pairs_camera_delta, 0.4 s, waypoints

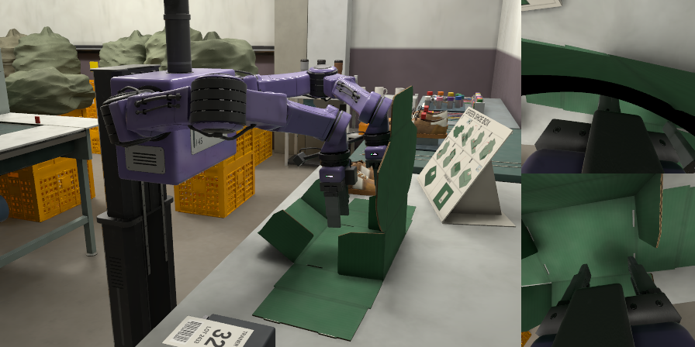R 178 97 1113, 11 97 24, -39 26 -88, 70. L 311 44 1251, 13 97 22, -41 26 -87, 0. Base. Camera 508, -1 -96 -28

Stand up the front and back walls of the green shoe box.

R: position x=-72 y=+9 z=-49 rotation rx=-1.8 ry=+2.6 rz=-2.7 | L: position x=+0 y=+6 z=+1 rotation rx=+0.0 ry=+0.0 rz=+0.3 | base forward=+0 left=+0 turn_left=+0.0
